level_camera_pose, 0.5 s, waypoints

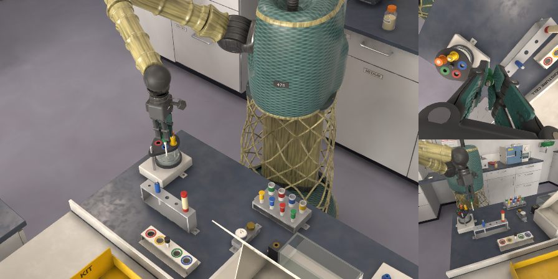R -215 1289 1481, 0 100 -1, -36 -1 -93, 12. Base. Camera 1556, -3 67 74, 100 5 0
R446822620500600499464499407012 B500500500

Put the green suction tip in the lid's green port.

R440823652500600500489500401000
